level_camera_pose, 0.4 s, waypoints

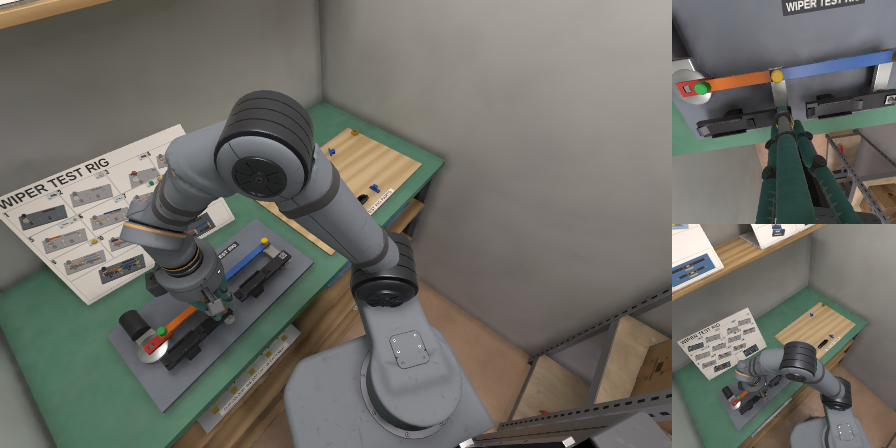R -258 642 262, 0 100 0, 10 0 100, 25. Camera 731, 0 79 61, 100 0 0
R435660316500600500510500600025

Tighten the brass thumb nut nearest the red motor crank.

R435660315500600500584500554000
